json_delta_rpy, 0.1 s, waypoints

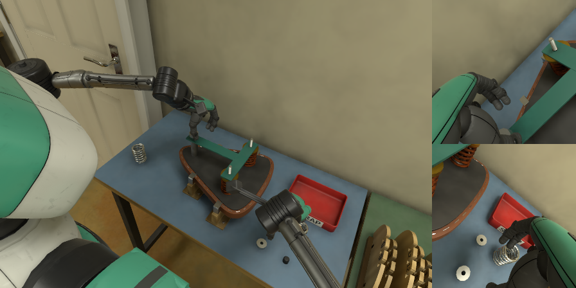R 425 -267 915, 0 -1 -100, 100 -4 0, 60, tips 15 9 124, 24 84 125, 7 84 125, -10 40 66, -21 39 59. L 550 35 980, 0 0 -100, -98 22 0, 43, tips 17 -16 125, 23 -74 125, 6 -74 126, -10 -40 66, -21 -39 60. Base. Camera 37 -315 1514, 63 37 -69, 53 -85 2

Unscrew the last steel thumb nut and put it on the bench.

{"right": {"position": {"x": 0.6, "y": 0.5, "z": -0.9}, "rotation": {"roll": 0.0, "pitch": 0.1, "yaw": 0.8}, "grip": 0.64, "thumb": {"thumb_x": 0.1, "thumb_y": 0.0, "thumb_z": 0.1}, "index": {"index_x": 0.0, "index_y": -0.2, "index_z": 0.0}, "middle": {"middle_x": 0.0, "middle_y": 0.1, "middle_z": 0.0}, "ring": {"ring_x": -0.1, "ring_y": 0.5, "ring_z": -0.4}, "little": {"little_x": -0.2, "little_y": 0.5, "little_z": -0.3}}, "left": {"position": {"x": 20.0, "y": 3.4, "z": -0.4}, "rotation": {"roll": 0.1, "pitch": -0.4, "yaw": -0.2}, "grip": 0.42, "thumb": {"thumb_x": -2.0, "thumb_y": -4.0, "thumb_z": 0.0}, "ring": {"ring_x": -0.2, "ring_y": -0.2, "ring_z": 0.3}, "little": {"little_x": 0.3, "little_y": 0.1, "little_z": 0.1}}, "base": {"forward": -0.1, "left": -0.1, "turn_left": 0.0}}
